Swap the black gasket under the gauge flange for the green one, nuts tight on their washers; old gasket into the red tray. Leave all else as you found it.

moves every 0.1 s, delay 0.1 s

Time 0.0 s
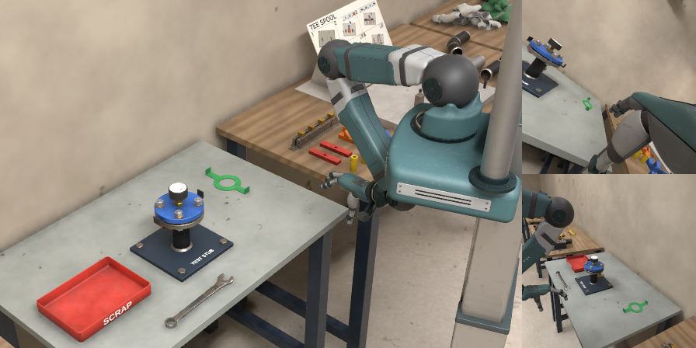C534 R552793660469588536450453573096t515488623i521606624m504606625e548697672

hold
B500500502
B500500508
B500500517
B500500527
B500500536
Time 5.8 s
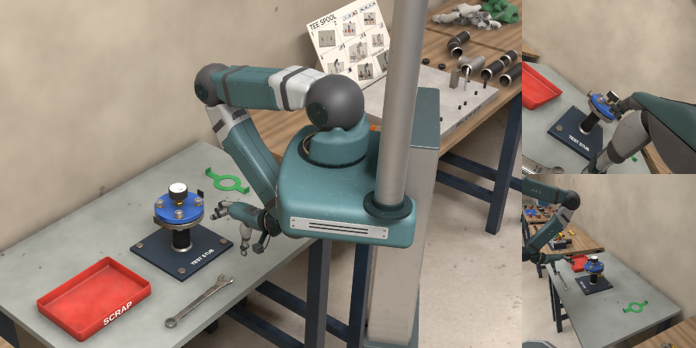C534 R483793629464588531440453564096t515488623i521606624m504606625e477697640

R500500499 B504499489
hold
hold
hold
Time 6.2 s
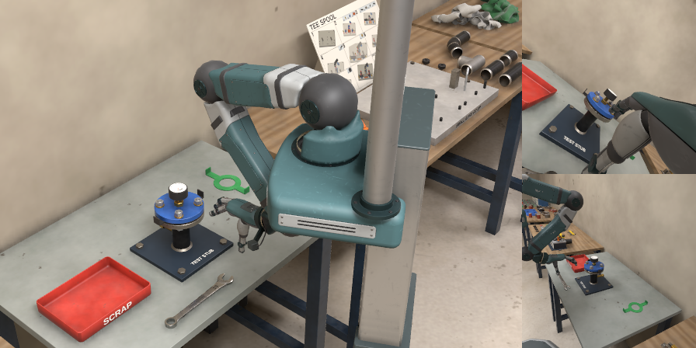C534 R482793632465588532442453566096t515488623i521606624m504606625e477697643

hold
R494497494497496497500 B500500500
R488493486495492493500
R478487476491485487500
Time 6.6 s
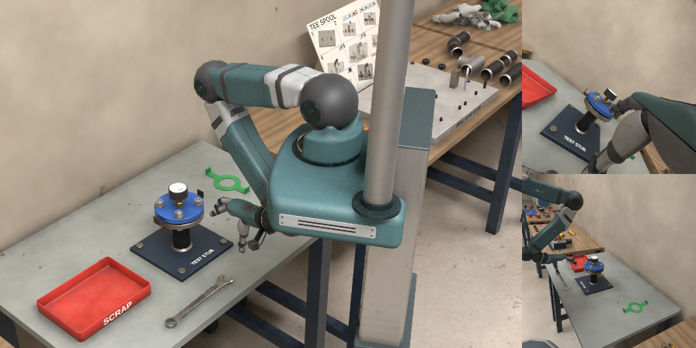C534 R481793631465589530440454566096t515488623i521606624m504606625e476696643

R470483467488481482500
R466480462488478479500
R467481461489478478500
R473484467492482482500
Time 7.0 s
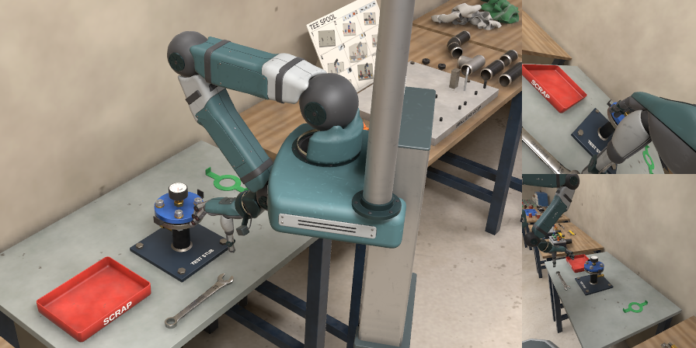C534 R471787618481598510418479553096t515488623i521606624m504606625e463670628

R481488476494488487500
R490494488497494493500
hold
R499500499
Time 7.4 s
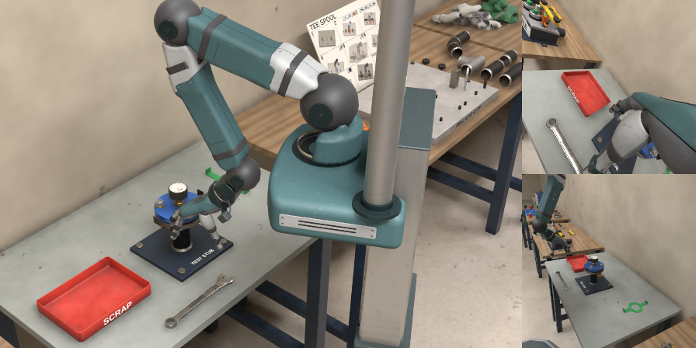C534 R464783608500600500407500538096t515488623i521606624m504606625e461648614

hold
hold
hold
R499502500
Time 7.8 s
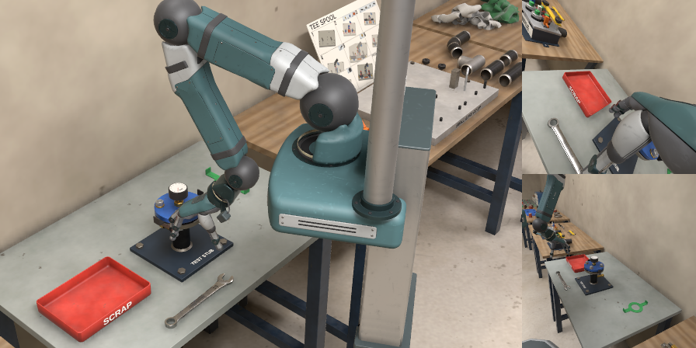C534 R464782608500600500407500537096t515488623i521606624m504606625e461648613

R500507500e500507500
R500514500e500514500
R500521500e500522500
R500527500e498528501
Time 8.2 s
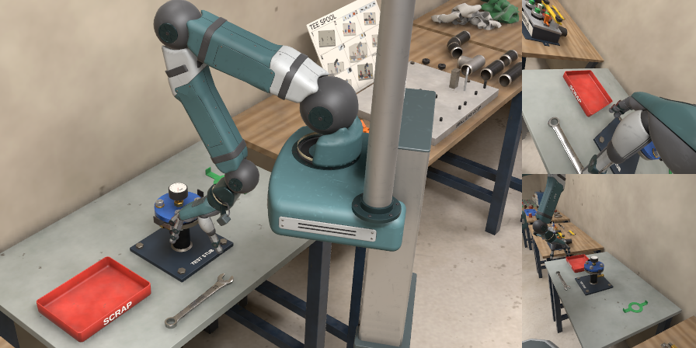C534 R464786608500600500407500537096t515488623i521606624m504606625e460651613

R500527500e498528501
R500522500e500523500
R500520500e500521500
R501519500e500520500
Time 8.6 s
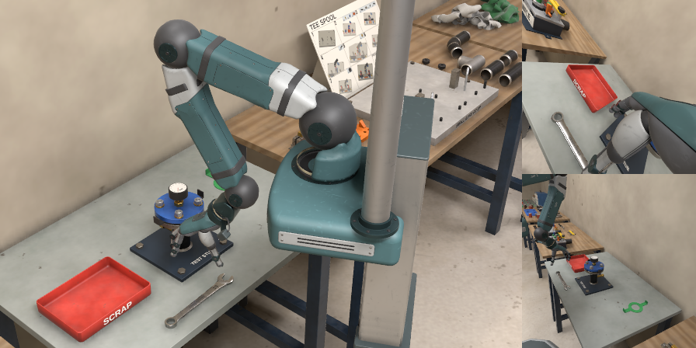C534 R463796608500600500407500537096t515488623i521606624m504606625e460662613

R500518500e500518500
R500518500e501517500
R500520500e501520500
R500522500e500522500
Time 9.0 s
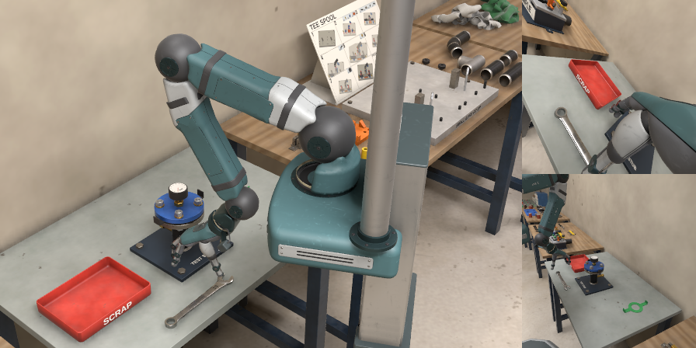C534 R464804608500600500407500537096t515488623i521606624m504606625e460670613

R500520500e500520500
R500515500e502515499
R500508500e503507499
hold
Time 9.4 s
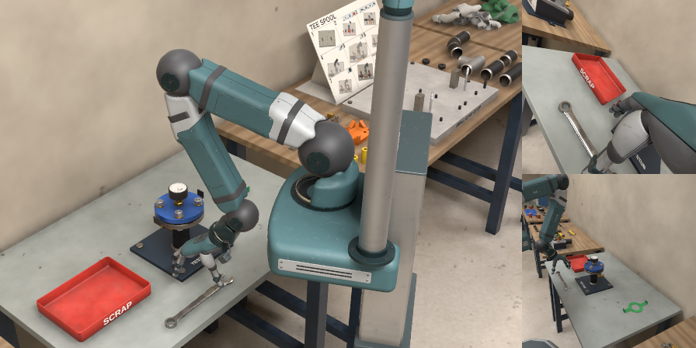C534 R464812608500600500407500537096t515488623i521606624m504606625e460677613

hold
hold
hold
R500500500
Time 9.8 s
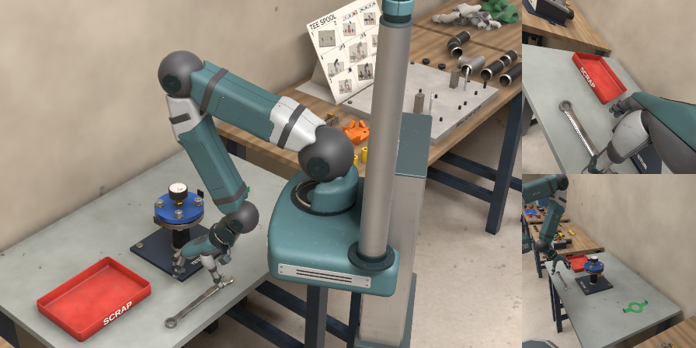C534 R464812608500600500407500537096t515488623i521606624m504606625e461678613

Ri499500500m500496500
Ri497500500m500476497
Ri496500500m501449480
Ri495500500m502444456
Rm502463456
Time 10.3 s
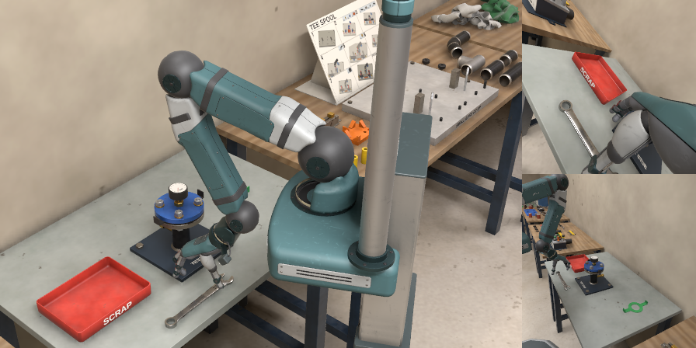C534 R464812608500600500407500537090t515488623i519606624m504582622e461678613

Rm501485471
hold
Rm500499494
hold
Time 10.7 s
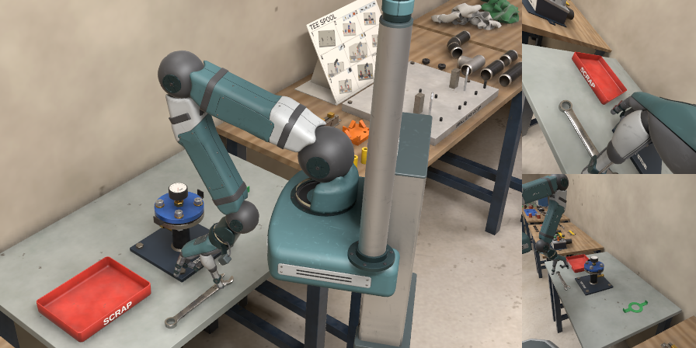C534 R464812608500600500407500537072t515488623i515605624m506544579e461678613

R500502500499501500500t500509502i500485502
R500505500498503501500t500512501i500483498
R501510501496506502500t500511501i500484497
R501515501494510504500t500510498i500488486
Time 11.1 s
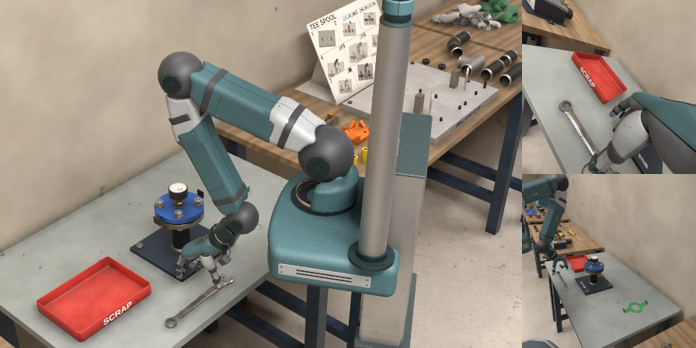C534 R464813608500600499408500539059t515495625i515593625m506544574e460679613

R502518501493512504500t500510493i501488484
R502519501493513504500t500512486i501490487
R501518501493512504500t500511484i501490494
R501515501494510504500t501511488i501492499
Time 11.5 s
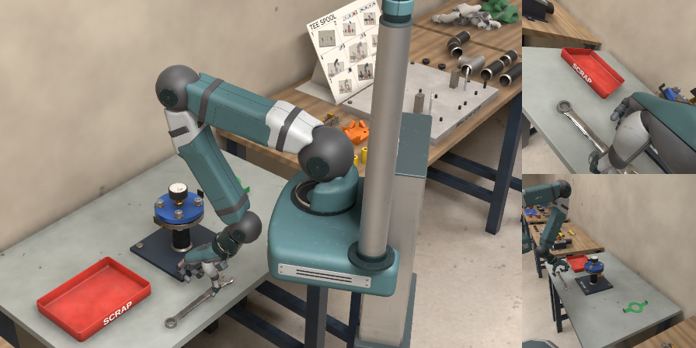C534 R464820608494599490415500553036t516509619i516577609m506544574e458688616

R501510501496507503500t501512494i500495500
R501505501t500502499
Rt500507497i501492497m500500498
Rt500502499i500499500m500499500
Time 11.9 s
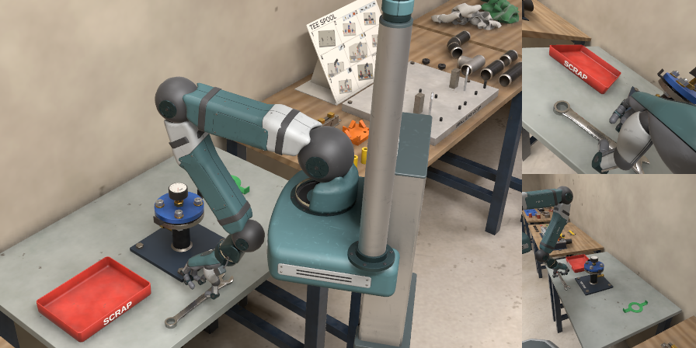C534 R464824608488598485421500562021t516521607i517570608m506544574e457695617

Rm500500501
Ri500501501m500500501
Rt501501500i500502500
Ri500501500
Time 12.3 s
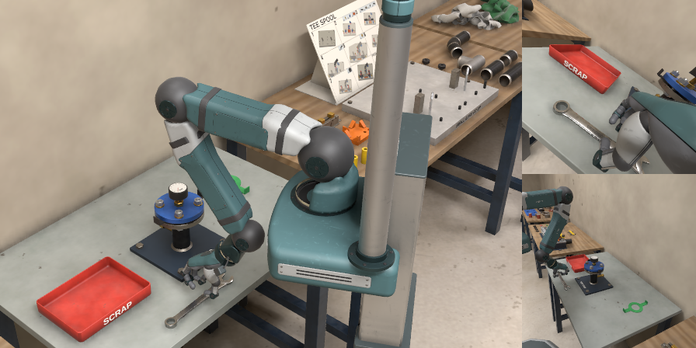C534 R464824608488598485421500561017t517524606i517569607m506544574e457695618

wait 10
R501506503501500499500
R502512507502499499500
R502517507502499499500
R502518505501500499500
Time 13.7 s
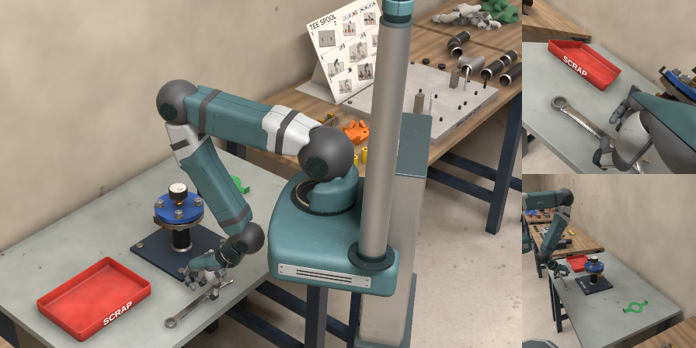C534 R464827610489599487421500561016t517525606i517569607m506544574e458697619

R501516503
R501512501
R500506500
R500502500
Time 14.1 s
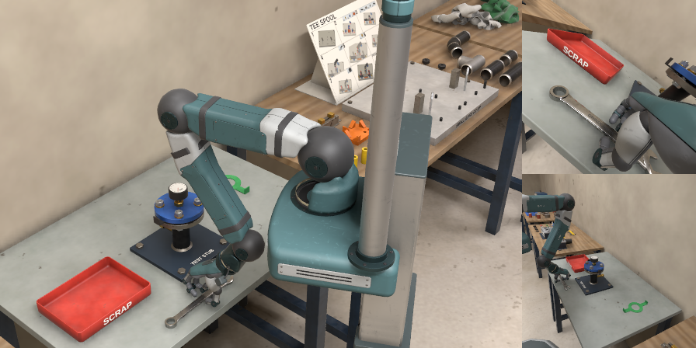C534 R465833611490599487421500561016t517525606i517569607m506544574e458703620

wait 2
Rt500504500i500495500
hold
Rt500504500
Rt500503500i500495500
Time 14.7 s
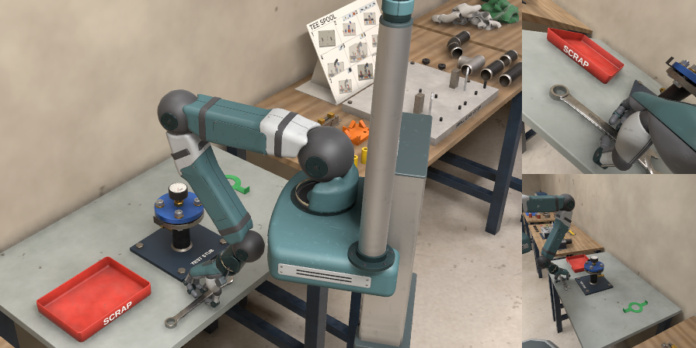C534 R465833611490599487421500561013t517527606i517566608m506544574e458704620

Ri500495500
Rt500498500i501495500
Rt500498500i500499500
Rt500500499i500499499m500500499
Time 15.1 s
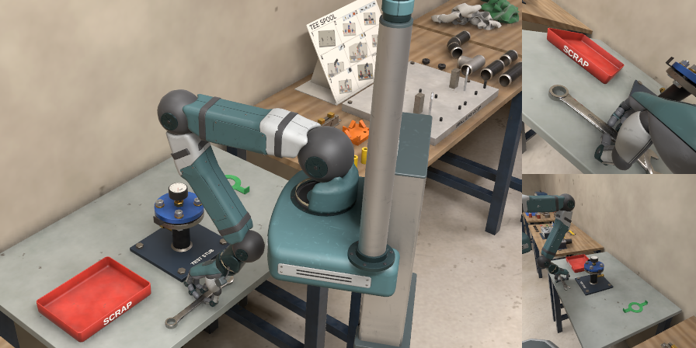C534 R465833611490599487421500561008t517529606i518561608m506543574e458704620

Rt500505499i500496498m500500497
Ri501496498
Rm500500497
R500501500m500500497
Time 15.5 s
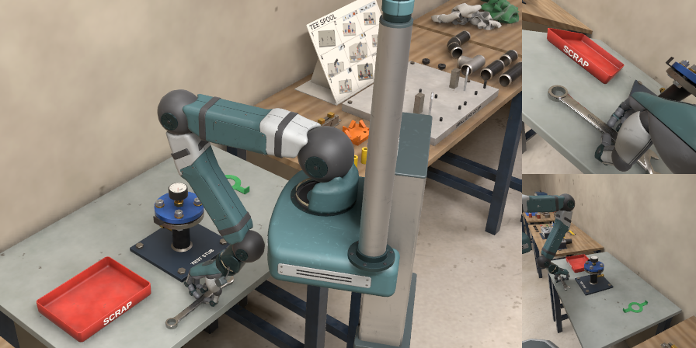C534 R465833611490599487421500561006t517530606i518560607m506544572e458704620

Rm500500497
R500500500m500500497
Ri500496499m500500497
hold
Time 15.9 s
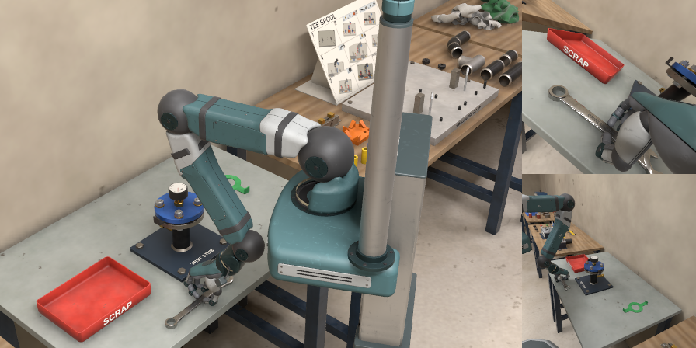C534 R465833611490599487421500561005t518532606i518561608m506544568e458704620

hold
R500495500
R499488500501499500500
R492477500504494499500
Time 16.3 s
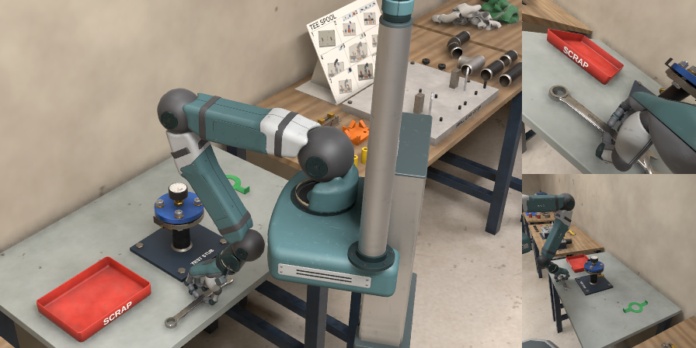C534 R465832611490599487421500561005t517532606i518561608m506544566e458703620

R484469500507487498500i501495497m500501498
R468464500514477497500
R454463499520467496500
R445463498524463496500t500502498m500501498
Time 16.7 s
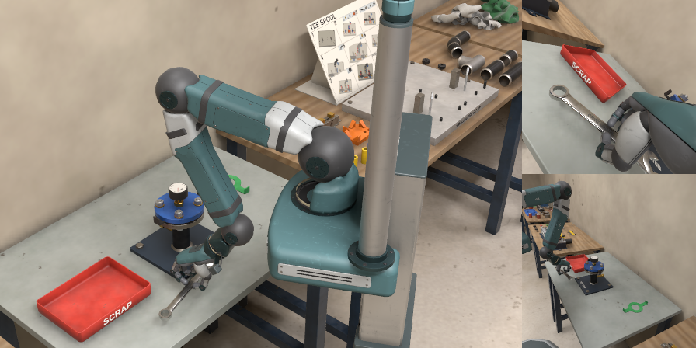C534 R456820611495600500409495540006t518531607i518561608m506544565e458688616

R445463497525463496500
R447464497524465497500
R453468498523469498500
R463475498518476499500
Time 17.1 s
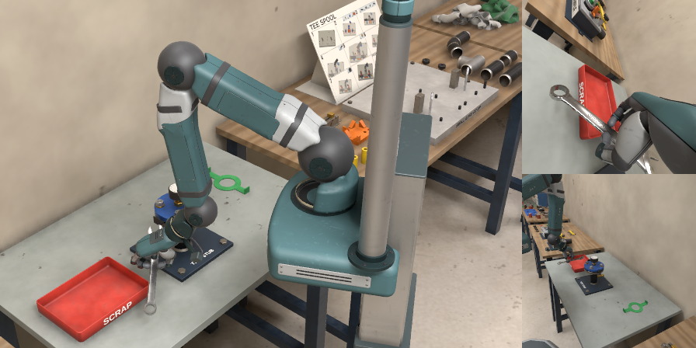C534 R434805612492595531401496489006t518531607i518561608m506545563e462669604

R475483498513484499500
R487491499506492500500
hold
hold
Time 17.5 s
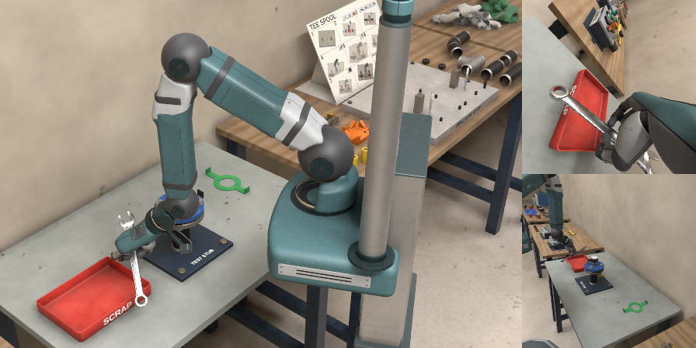C534 R425799612486589544405500469006t518531607i518561608m506545563e465662600

R500500500500500500500
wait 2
R501509501501499500500
R500519502502499501500
R499527502503498501500
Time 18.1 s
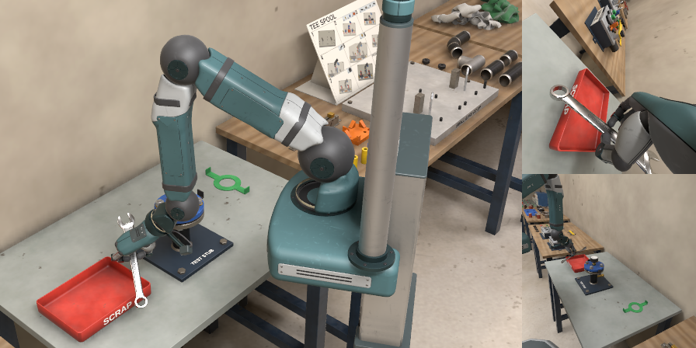C534 R425801612485588544405500468006t518531607i518561608m506545563e464663600

R499529503503498501500
R500526502
R500520501
R500515500
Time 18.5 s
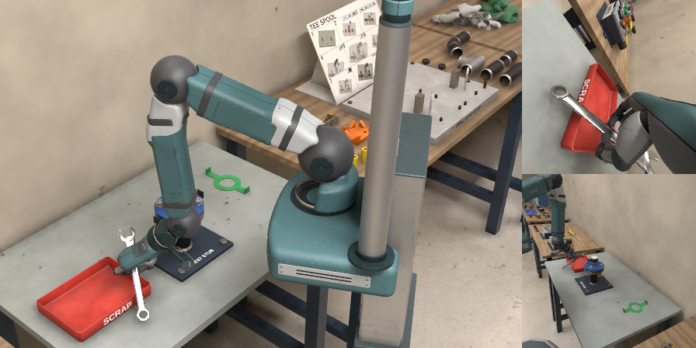C534 R424812614484587547406500466006t518531607i518561608m506545563e458675602

R501513499
R500513499
R500513499t499502498i501497499m500499501
R500514500
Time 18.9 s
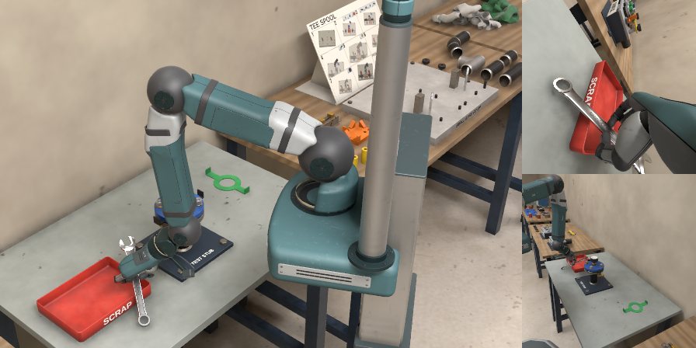C534 R424818613484587547406500466006t518531607i518561608m506545563e456681603

R500513500
R501513500
R501512500m500500502
R501508500
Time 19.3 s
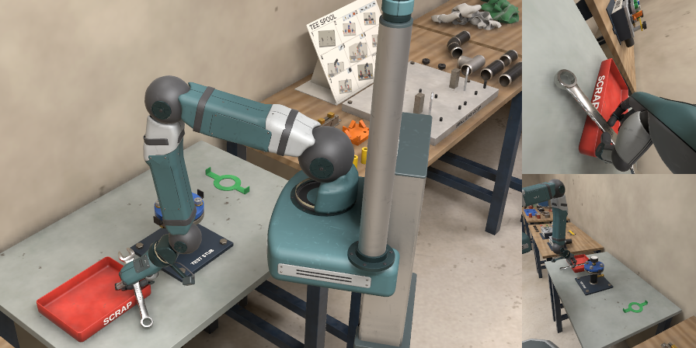C534 R424823613484587547406500466006t518532606i519561608m506544564e454687603

hold
Ri500495498m500500499
hold
R500500500
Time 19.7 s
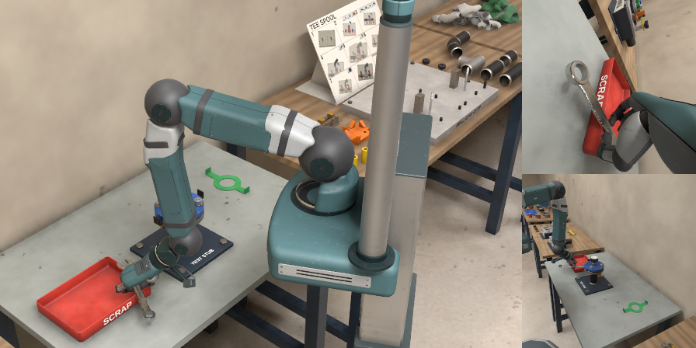C534 R424825613484587547406500466005t517532605i518561608m506544565e454689603

Rm500501498
hold
hold
R500500500
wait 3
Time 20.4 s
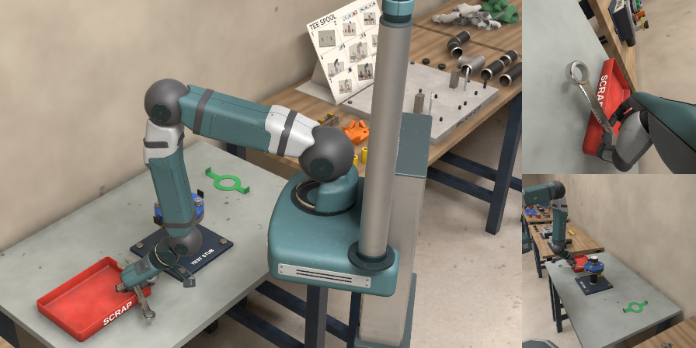C534 R424825613484587547406500466006t517532606i518561608m506545563e454689603

hold
Rt500501499i500498499
Rt500499500i500501500
Rt500497501i500502500
Rt500495501i500504500
Rt500492501i499509499m500499503
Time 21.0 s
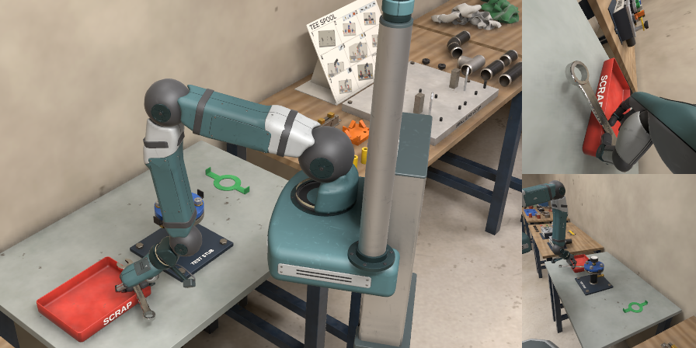C534 R424825613484587547406500466008t516531606i518563608m506545563e454689603

Rt500490501m500498507
Rt501491502i499505500m500498507
Rt501493500i500501500m500499507
R501495500t502496500m500500505
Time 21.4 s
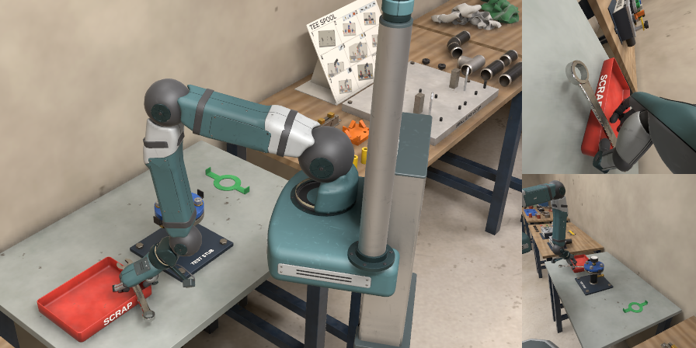C534 R424824613484587547406500466020t516522607i517571608m506543569e454689603

R500486500501499499500i500499500
R500480498502495493500t501501500m500501502
R500481494504490484500t500504500
R500485491505484476500m500500501
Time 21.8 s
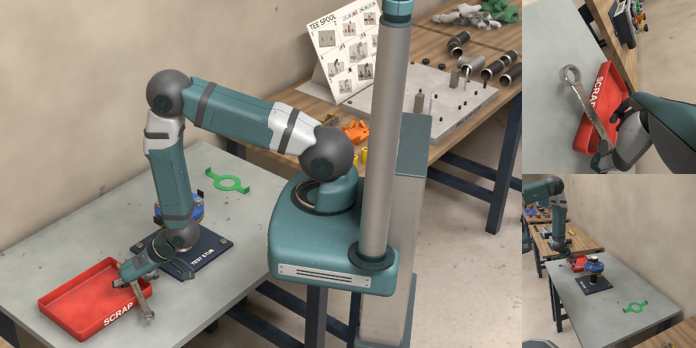C534 R425819613487587548408507462022t517520607i517570608m506544573e455683602

R500487490505481472500
R501488489504479471500t500502500
R502489489503478471500
R501490489501478472500
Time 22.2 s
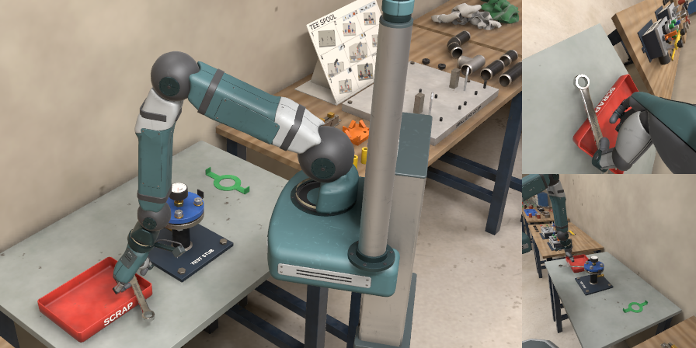C534 R426814609506585553431542441018t517523607i517570608m506543574e459671598

R500490489500479474500
R501492491499483479500
R501495494499487484500
R501497497499493490500
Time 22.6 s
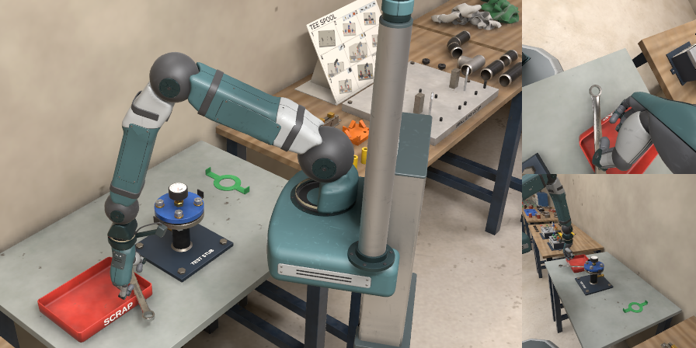C534 R427810605519581556466559427017t517524607i517570608m506543574e459670594

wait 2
R500500500500500500500
hold
Rt505502501i500504502m500500502
Rt527516503i499519509m499501517
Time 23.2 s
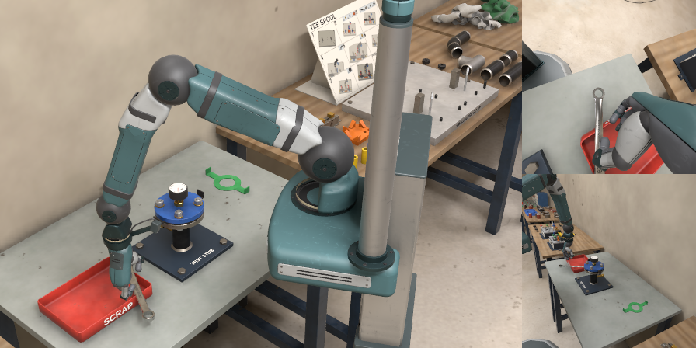C534 R427809605521580556473560425017t517524607i517570608m506543574e458671593

Rt545536495i502546506m497533547
Rt545553481i507562492m498586542
Rt522560468i510553482m499606510
Rt497550469m501582482
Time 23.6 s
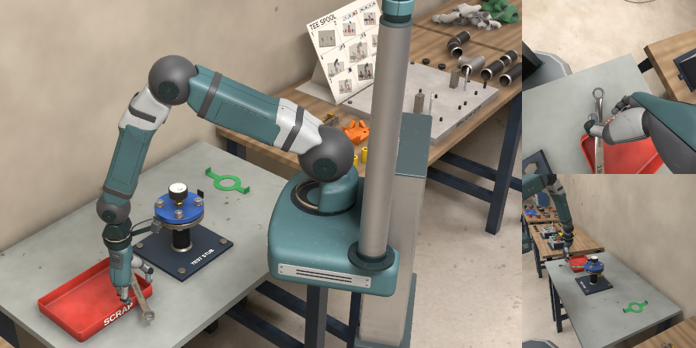C534 R427810605521580556473560425024t560553605i518612616m504570621e458671593

Rt489530481i505510491m501529485
Rt494512491i502499501m500505496
Rt497503499i499481512m500487509
Rt502498502i497457513m500466512
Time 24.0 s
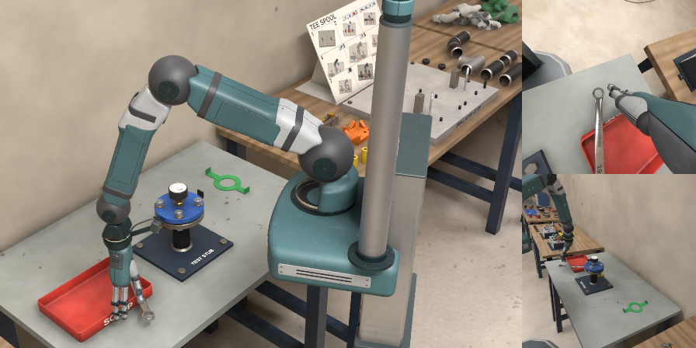C534 R427810605521580556473560425028t561601575i526641599m504647608e458671593

Rt502496504i497446504m500447506
Rt503496504i498458494m500452498
Rt503496503m500469491
hold
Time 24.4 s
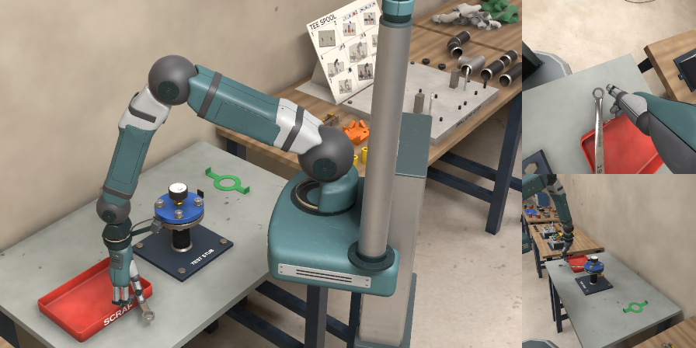C534 R427810605521580556473560425000t562598578i523587609m504597617e458671593

hold
R501502500500499500500
R501510501500495500500
R502519501500492500500
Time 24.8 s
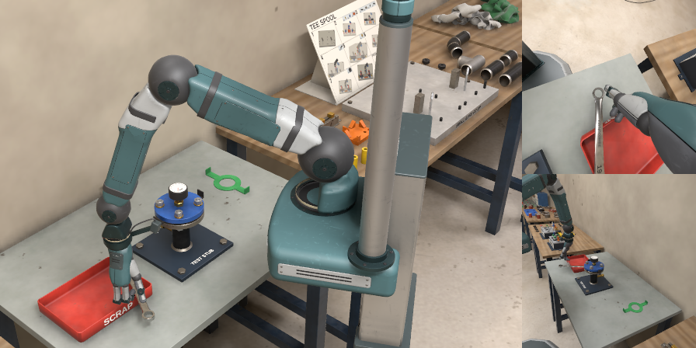C534 R427810605521580557473560425000t564596580i523581605m504584611e458671593

R502527501500493500500
R501530500500495500500
R503526501500500500500
R504518502500506501500
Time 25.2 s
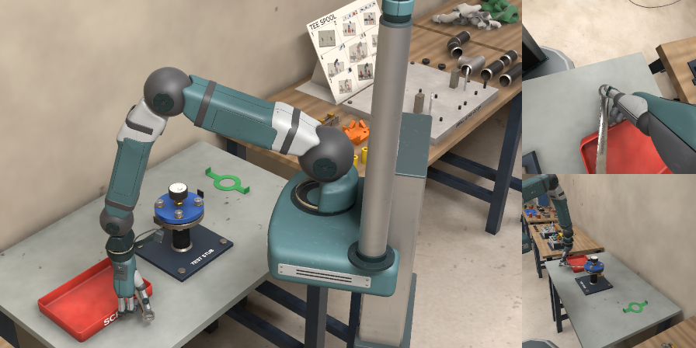C534 R427820605516580558480560423000t564596580i523581605m504584611e455679594

R507509503500512501500
R509504504500515500500
R510501504500517500500
R511500503500518500500
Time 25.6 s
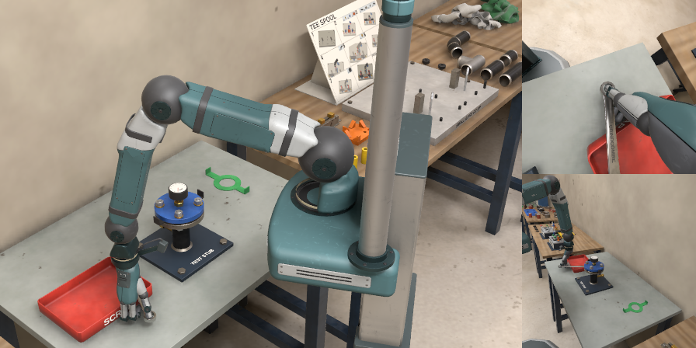C534 R430825606523580556469560426000t564596580i523580605m504584611e454683595

R511499502500518500500
R511499502500518500500t500500499
R511500501500517500500
R509500501500514500500
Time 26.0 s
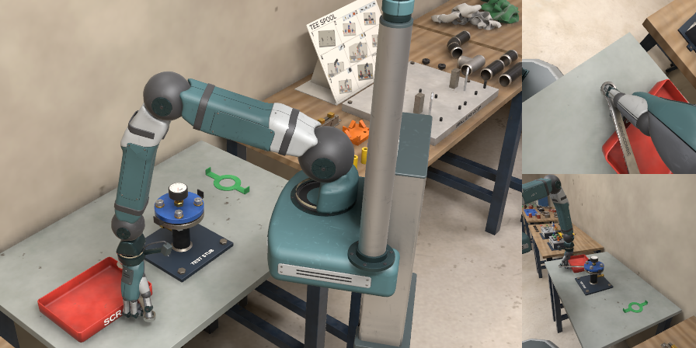C534 R435824607537580548452560436000t564596580i523580605m504584611e455682597

R505500500500509500500
R502500500
hold
hold
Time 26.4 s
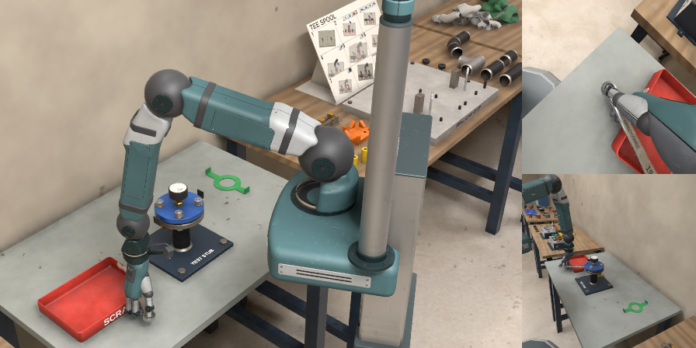C534 R438824607543580542443560444000t564596579i523580605m504584611e455681598

Rt500500501i500487493m500485492
hold
Ri500488492m501486492
Ri500497498
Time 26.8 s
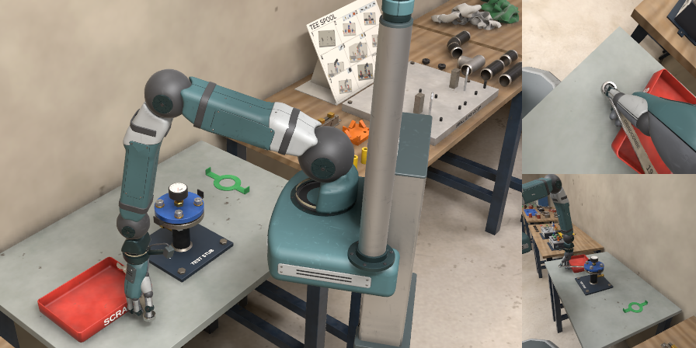C534 R438825607543580542443560444000t565596580i523570599m504571604e455681598

Ri499497497m500496497
Ri499496497m500495496
Ri500494496m500494495
Ri500494495m500493494
